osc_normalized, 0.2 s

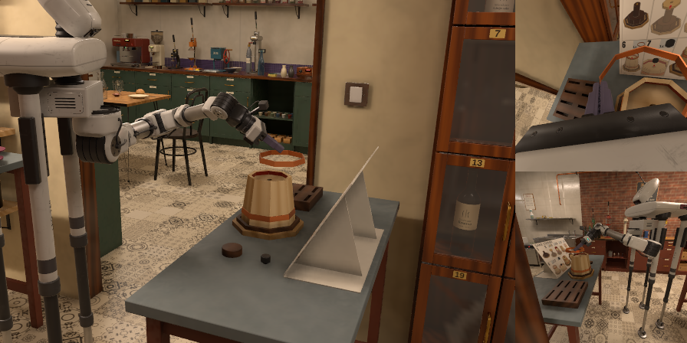R 781 81 231, 80 4 -60, -4 -99 -12, 1. Base. Camera 562 -1429 587, 10 96 -27, 100 -9 3

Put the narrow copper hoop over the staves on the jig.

[-0.151, -0.081, -0.076, 0.004, -0.001, -0.022, 0.99, 0.000, 0.000, 0.000]
